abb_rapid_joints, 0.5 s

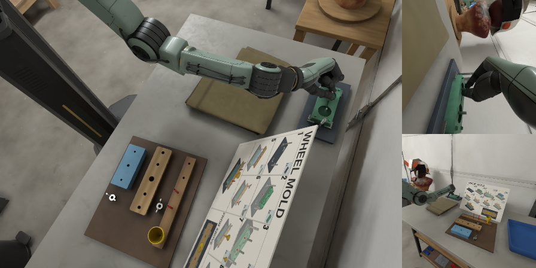R joints 58 37 58 53 -51 -111, 612 -604 57, 43 -60 -67, 89 39 23, 0, tips 19 46 149, 22 66 151, 8 53 79, -14 50 70. Torso joints 588. Base. Camera 120 -783 714, 13 39 -91, 85 -52 -10
MoveAbsJ [58.3,37.2,58.3,53.5,-50.6,-110.9], vmax, fine, tool0;
g_MoveTo 0.0;
Set_thumb [19.0,45.8,149.1];
Set_index [21.8,66.0,151.0];
Set_middle [8.1,52.7,78.5];
Set_ring [-13.5,49.9,69.8];
Set_torso [587.7];
Set_base [0.0,0.0,0.0];

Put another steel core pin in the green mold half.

MoveAbsJ [58.3,37.1,58.1,53.7,-50.4,-111.3], vmax, fine, tool0;
Set_thumb [20.4,53.4,147.1];
Set_index [22.8,58.5,148.7];
Set_middle [8.1,51.9,79.3];
Set_ring [-13.5,49.9,69.7];
Set_base [0.2,0.0,0.0];
